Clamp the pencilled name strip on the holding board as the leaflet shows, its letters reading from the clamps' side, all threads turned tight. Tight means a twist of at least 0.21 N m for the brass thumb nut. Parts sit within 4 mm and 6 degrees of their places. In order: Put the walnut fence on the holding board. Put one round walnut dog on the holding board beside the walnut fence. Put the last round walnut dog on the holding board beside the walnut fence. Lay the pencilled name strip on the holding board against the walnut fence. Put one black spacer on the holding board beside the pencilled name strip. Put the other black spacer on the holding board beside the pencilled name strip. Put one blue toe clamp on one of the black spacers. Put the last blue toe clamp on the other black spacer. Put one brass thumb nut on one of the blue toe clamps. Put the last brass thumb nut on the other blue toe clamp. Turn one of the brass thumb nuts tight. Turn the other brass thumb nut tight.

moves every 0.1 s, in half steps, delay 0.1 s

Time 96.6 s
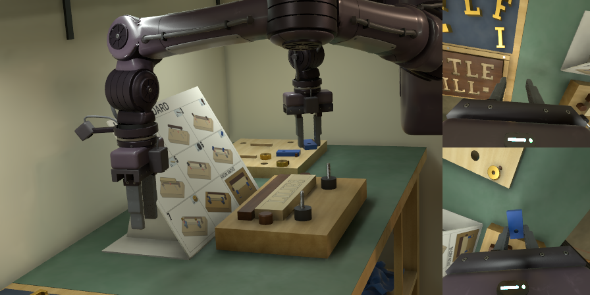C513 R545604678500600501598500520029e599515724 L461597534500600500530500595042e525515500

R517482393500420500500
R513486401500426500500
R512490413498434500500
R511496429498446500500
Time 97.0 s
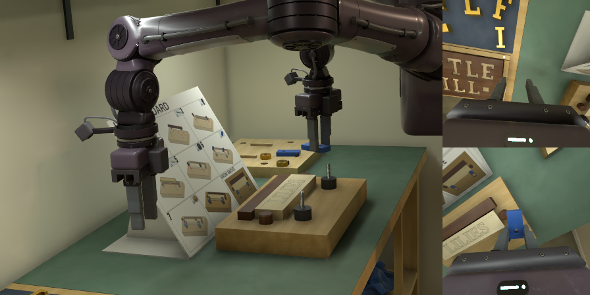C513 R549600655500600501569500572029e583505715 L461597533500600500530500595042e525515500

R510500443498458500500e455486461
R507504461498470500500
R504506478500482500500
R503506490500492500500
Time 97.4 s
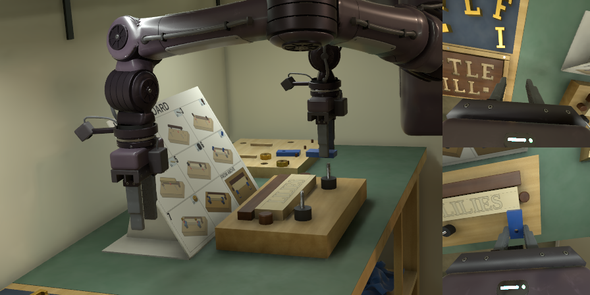C513 R550601642500600500541500591029e573502706 L461597533500600500530500595042e525515500

hold
hold
hold
hold
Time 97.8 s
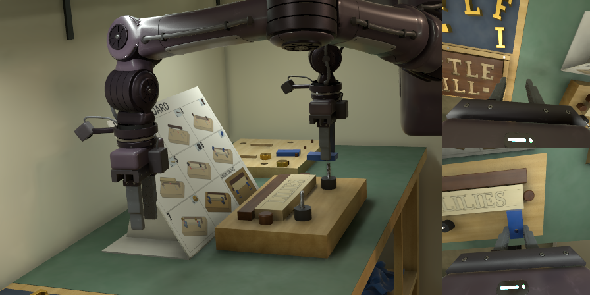C513 R550601640500600500537500593029e571503705 L461597534500600500530500595042e525515500

hold
R502498502
R502498504
hold
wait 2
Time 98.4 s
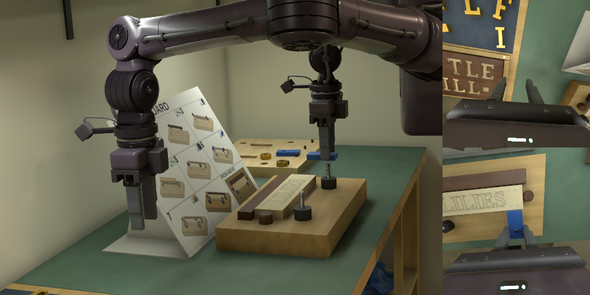C513 R550601641500600500538500593029e571503705 L461597533500600500530500595042e525515500

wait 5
R504502502
R506506502500498500500
R504510502
R502512502
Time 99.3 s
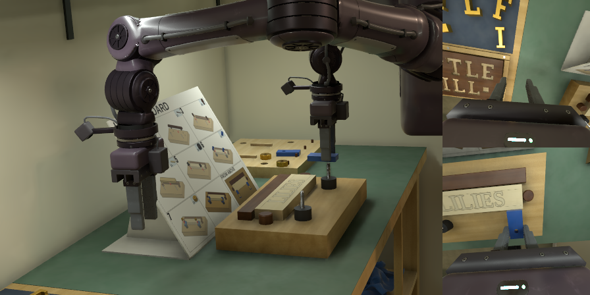C513 R551602641500600500537500593029e571503705 L461597534500600500530500595042e525515500

R502512502
R504512502
R504520502
R504528502
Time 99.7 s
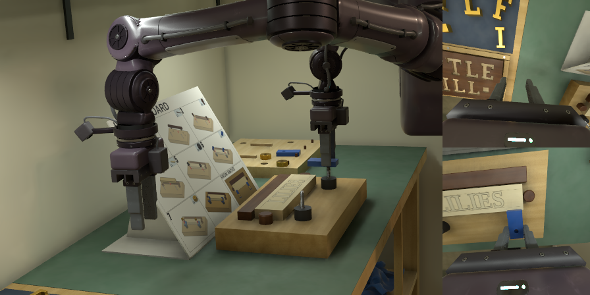C513 R551606641500600500537500593029e570505705 L461597534500600500530500595042e525515500

R502528500
R502524500
R502516502
R502510502
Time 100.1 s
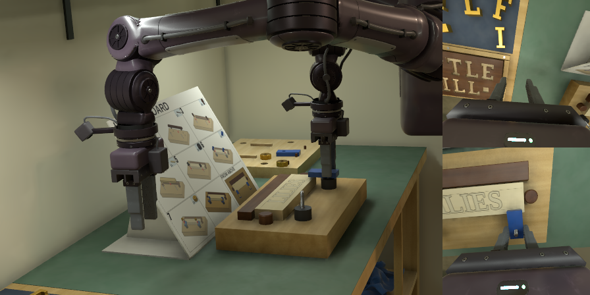C513 R551612641500600500537500593029e567508704 L461597534500600500530500595042e525515500

R504506502
hold
hold
R502500502
hold
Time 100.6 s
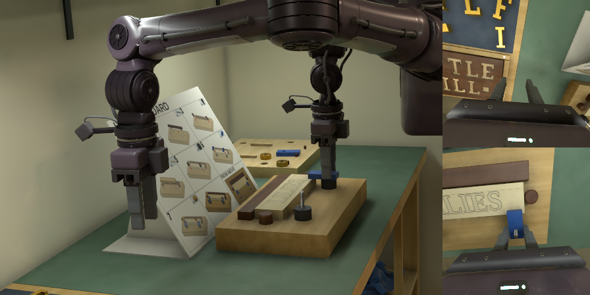C513 R551612641500600500537500593029e567509704 L461597533500600500530500595042e525515500

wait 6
R502498502500500500511
hold
R502500500
hold
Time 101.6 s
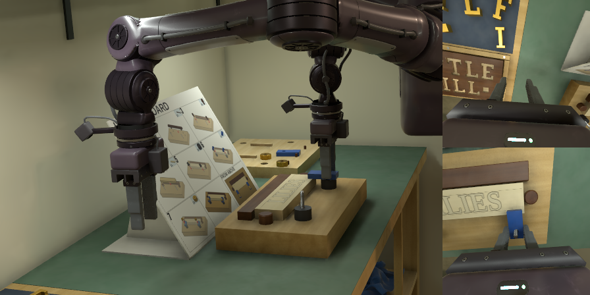C513 R551612641500600500537500593029e567509705 L461597534500600500530500595042e525515500

hold
hold
hold
R504496502
R504492502
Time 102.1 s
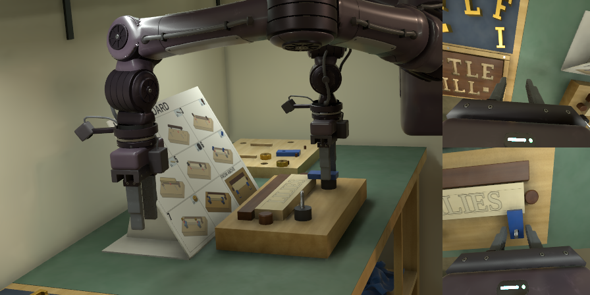C513 R551612641500600500537500593040e567509704 L461597533500600500530500595042e525515500

R504484502
R502476500
R502470500
R502464502500500500535
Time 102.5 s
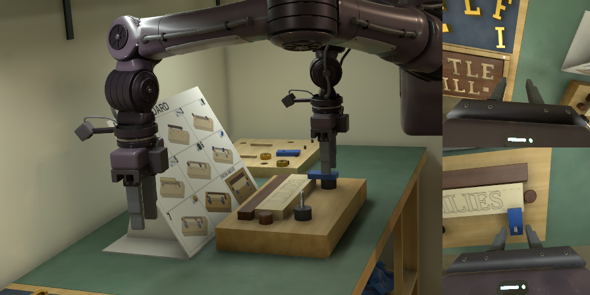C513 R551608641500600500537500593040e568507705 L461597534500600500530500595042e525515500

R501464516500506500500
R499468538500516500500
R494482565498528500500
R490498589500538500500
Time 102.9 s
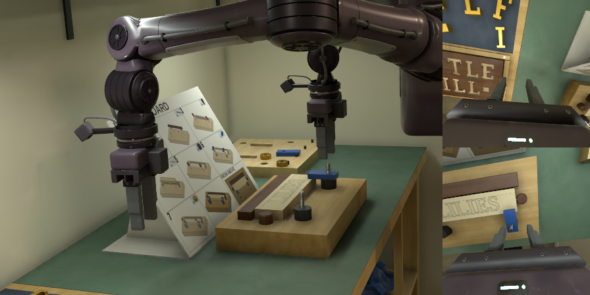C513 R550601646500600500544500590053e574504709 L461597533500600500530500595042e525515500

R489510603500544500500e576522549
R489514609500546500500
R489514609500546500500
R489514609502546500500
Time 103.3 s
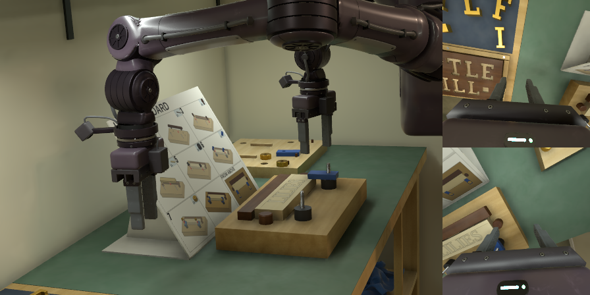C513 R547603669500600499572501570075e592510720 L461597534500600500530500595042e525515500

R488514609502546500500
R488514609502546500500e545522515
R488514609502548500500e535516510
R488514609502548502500e526516506
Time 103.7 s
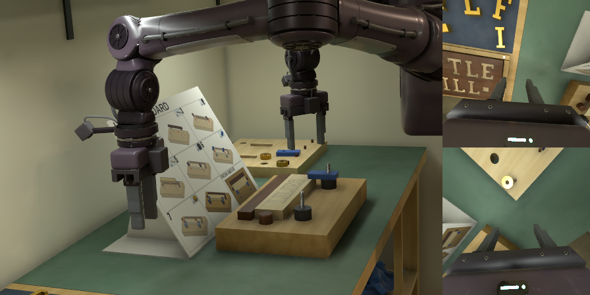C513 R544607693500600499592500540075e605517726 L461597534500600500530500595042e525515500

R488514609502546502500e518514505
R488514609500546500500e504508502
R487514605500546500500
R489512599502542500500
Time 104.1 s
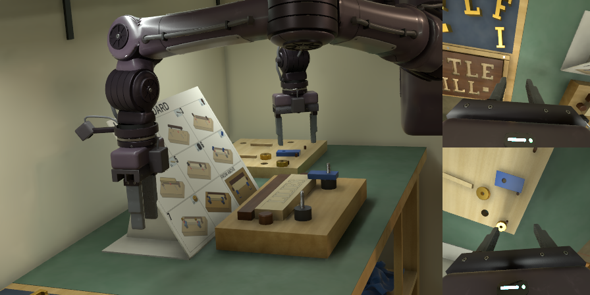C513 R541610718500600499600500505075e611520727 L461597534500600500530500595042e525515500

R490510585502536500500
R491508569502530502500
R493504551502522502500
R496502532502514500500
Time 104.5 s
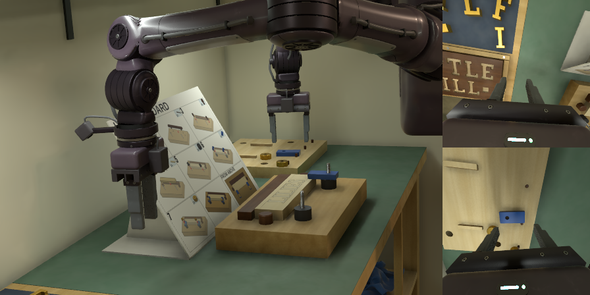C513 R538613735500600499598500479075e609521727 L461597534500600500530500595042e525515500

R499500516500508500500
R502500506
hold
R502498498502500500500
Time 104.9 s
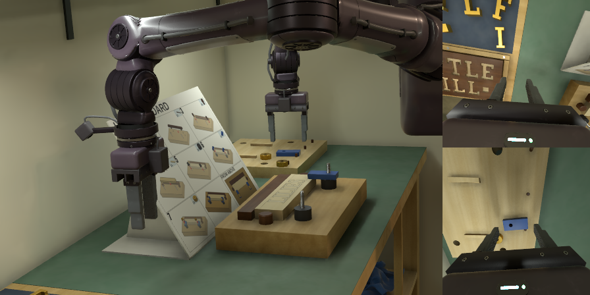C513 R538613739500600499596500474075e607522727 L461597534500600500530500595042e526515500

hold
hold
R502510498
R500530498500498500500
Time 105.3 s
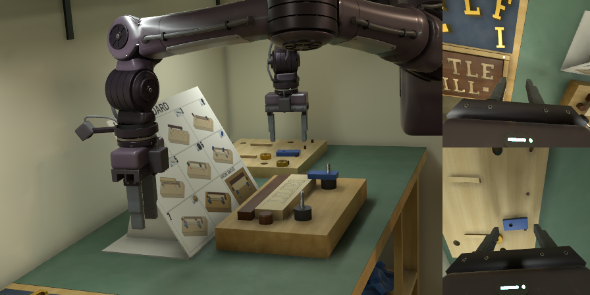C513 R537613739500600500596500474075e607522727 L461597534500600500530500595042e526515500

R500540500
R500536500500500500460
R502522498500500502460
R502508498500500502460
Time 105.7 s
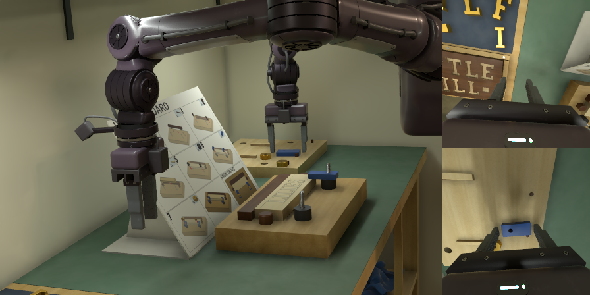C513 R537621739500600500597500474075e605524727 L461597534500600500530500595042e525515500

hold
hold
R502498500500500500460
R502498500500500500490
